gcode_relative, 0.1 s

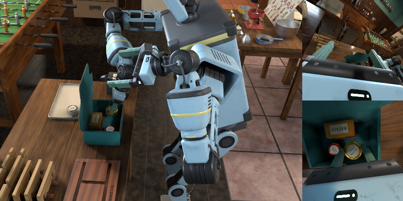R 394 -13 88, 36 0 -93, 3 -100 1, 52. L 354 354 517, 87 -38 -31, -27 -90 35, 110. Base. Camera 338 1187 1002, -9 -81 -59, -100 7 4

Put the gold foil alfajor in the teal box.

T1 G91 G1 X1.2 Y0.7 Z-14.7 A0.0 B0.3 C-0.4 S49.6
